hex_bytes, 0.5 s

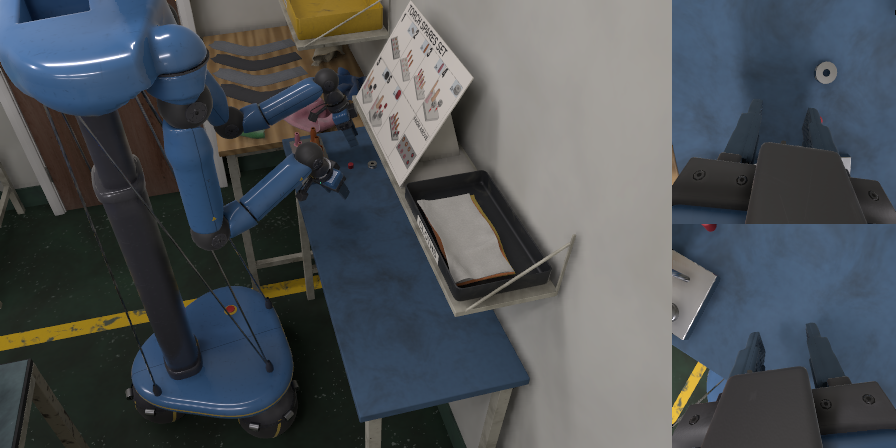R -40 1121 1367, 30 86 41, 81 0 -59, 47. L 12 1118 1630, 34 94 1, 1 0 -100, 46. Base. Camera 1196, -3 68 74, 100 4 0

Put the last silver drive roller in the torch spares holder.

715CD27D871880D98C80F88789385B7E58007F7840800800800
